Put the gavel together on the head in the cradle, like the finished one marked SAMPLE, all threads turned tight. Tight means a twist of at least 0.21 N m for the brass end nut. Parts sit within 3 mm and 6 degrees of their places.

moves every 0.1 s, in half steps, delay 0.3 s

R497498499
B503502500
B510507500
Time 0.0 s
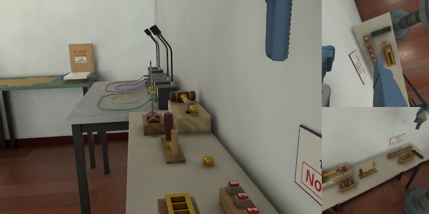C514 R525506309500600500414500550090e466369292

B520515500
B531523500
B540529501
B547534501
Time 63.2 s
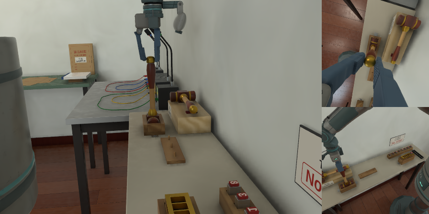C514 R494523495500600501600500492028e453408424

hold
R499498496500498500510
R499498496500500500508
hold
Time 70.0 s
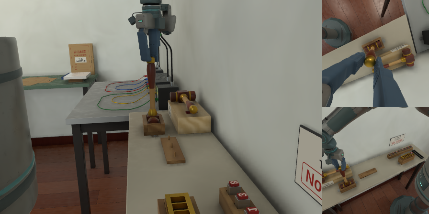C514 R493523498500600501568499573028e452409425

R496496485500598500500
R497496492500550500500
hold
hold
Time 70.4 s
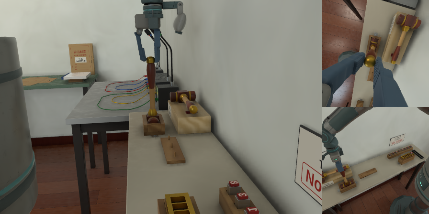C514 R494523495500600501600500492028e453408424

R497496497500500500500
hold
hold
hold
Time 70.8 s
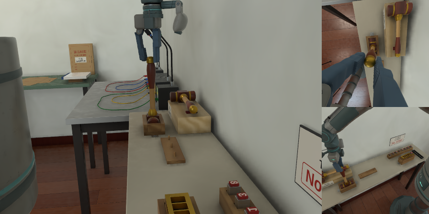C514 R494523494500600500595500470028e453407424

R499498498501500502510
R499498498501500502508
hold
hold
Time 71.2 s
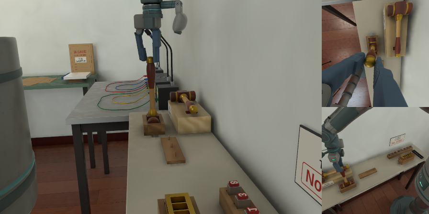C514 R494523494501600500595499470028e453407423

R500496500500478500500
R504496505500436500500
R503496512501404502500
R499498512500394502500
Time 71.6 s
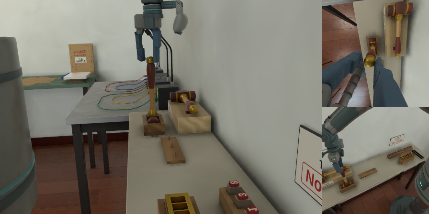C514 R494523494500600500596500471036e453407423

R495498512500392500500
R491498510502392501500
R488496510502392501500
R487498508502392501500
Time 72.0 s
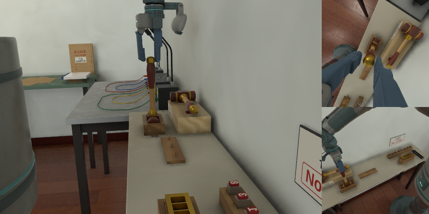C514 R495523497499600500593501536036e454410425

R486498505501392499500
R485498502502392499500
R483496500500392500500
R483496496500394502500
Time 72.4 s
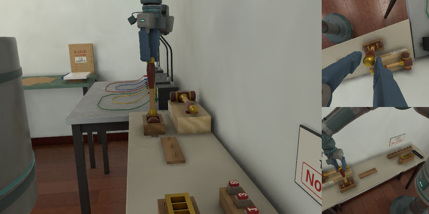C514 R492523499499600500542500591036e452411426

R484496493502394502500
R486496488502392500500
R491498487500414500500
R496498492500456500500
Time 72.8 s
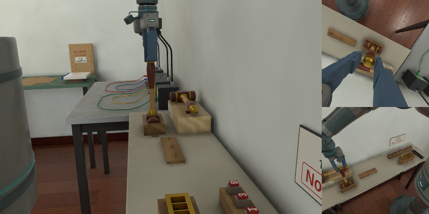C514 R489523499499600500467500594036e451410426

hold
hold
hold
R499496496500500500479
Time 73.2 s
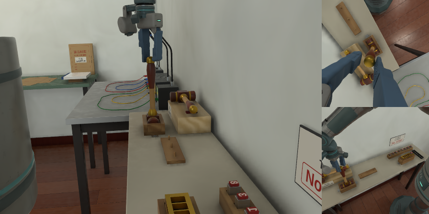C514 R488523498500600500426500568036e450408425

hold
hold
hold
hold
hold
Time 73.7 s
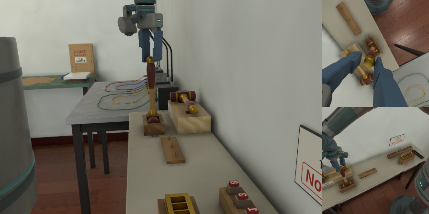C514 R488523498500600500426500568033e450408425

R503498500499526499500
R506498503499570499500
R511498503499604499500
R513498502499614497500
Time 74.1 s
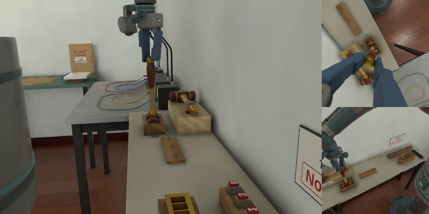C514 R488523498499600500426499568027e450408425

R513498499499616497500
R513498496498616498500
R512498494498612498500
R510498491498602500500
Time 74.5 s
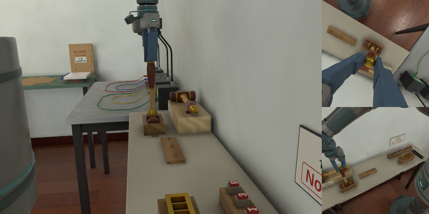C514 R490523499499600501480499598027e451409426

R508498490498590501500
R505498489498576501500
R502498490497562500500
R502498491498550499500
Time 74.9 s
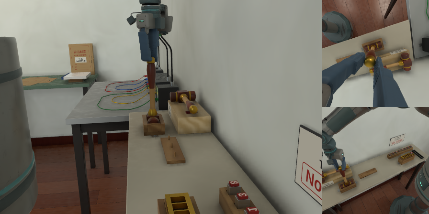C514 R493523499500600501556500583027e452410425

R500498493498538499500
R499498493500530500500
R498498495499522502500
hold
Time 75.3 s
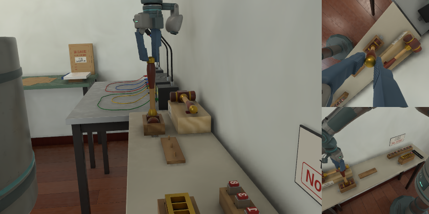C514 R494523497500600500587500549027e453409425

R499498497
hold
hold
R498498495500516500500
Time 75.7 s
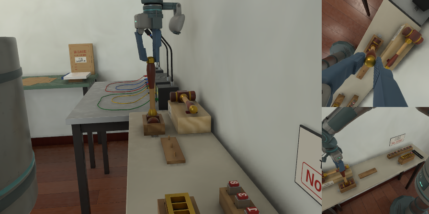C514 R494523497500600500593500536028e453409425

R498498493500530500500
R499498496500524500500
R499498498
hold
hold
